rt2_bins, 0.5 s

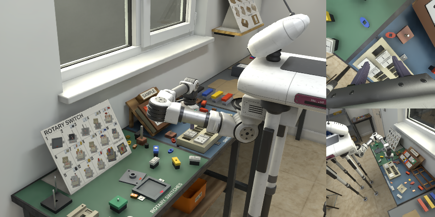R 587 -219 120, 0 0 -100, 84 -54 0, 63. Base. Camera -72 1303 971, 43 -80 -42, -88 -48 3

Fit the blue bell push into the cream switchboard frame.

0 170 213 128 127 128 70 109 128 128 128
